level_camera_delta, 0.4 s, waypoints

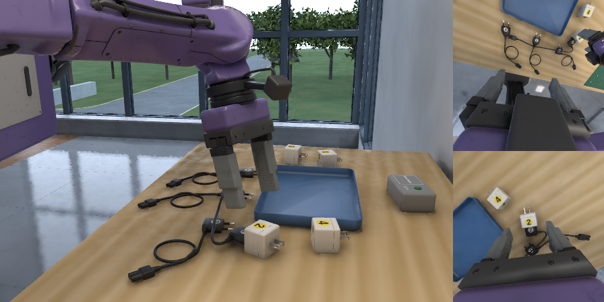R 33 215 556, 20 97 -16, -64 0 -77, 70. L -48 54 816, 3 98 -19, -9 -19 -98, 94. Camera 302, 0 27 96, 100 2 0

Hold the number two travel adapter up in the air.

R503516497500499500500 L500500500
